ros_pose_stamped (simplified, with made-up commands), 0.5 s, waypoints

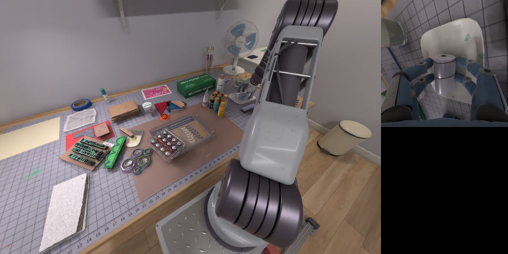R 793 -584 832, 43 -16 -89, -86 21 -46, 42, tips 18 -29 146, 18 29 147, -18 29 147, -18 -29 146. Base. Camera 297 149 1336, 59 -35 -73, -51 -86 0
pose: {position: {x: 0.7933, y: -0.5845, z: 0.8318}, orientation: {x: -0.594, y: 0.769, z: -0.201, w: 0.124}}
gripper: {position: 0.0417}
thumb: {thumb_x: 0.0184, thumb_y: -0.0285, thumb_z: 0.1461}
index: {index_x: 0.0184, index_y: 0.0292, index_z: 0.1465}
middle: {middle_x: -0.0184, middle_y: 0.0291, middle_z: 0.1465}
ring: {ring_x: -0.0184, ring_y: -0.0294, ring_z: 0.1463}
base: {forward: 0.0000, left: 0.0000, turn_left: 0.000}

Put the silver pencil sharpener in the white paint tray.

pose: {position: {x: 0.7925, y: -0.5839, z: 0.8331}, orientation: {x: -0.595, y: 0.768, z: -0.200, w: 0.123}}
gripper: {position: 0.0539}
thumb: {thumb_x: 0.0184, thumb_y: -0.0354, thumb_z: 0.1461}
index: {index_x: 0.0184, index_y: 0.0348, index_z: 0.1464}
middle: {middle_x: -0.0184, middle_y: 0.0361, middle_z: 0.1463}
ring: {ring_x: -0.0184, ring_y: -0.0355, ring_z: 0.1461}
base: {forward: 0.0000, left: 0.0006, turn_left: 0.000}
